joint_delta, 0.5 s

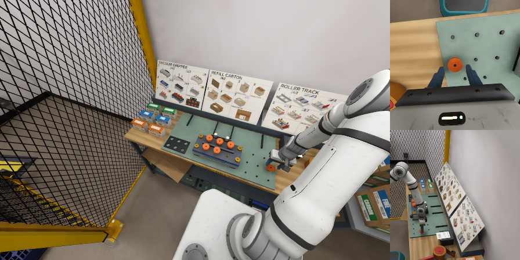R joints 11 37 126 0 18 -17, 470 -81 853, 0 0 -100, -10 100 0, 53. Torso joints 549. Base. Camera -9 184 1574, 55 28 -79, 46 -89 0

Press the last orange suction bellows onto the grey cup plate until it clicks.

R500514498492488507500 B500500500
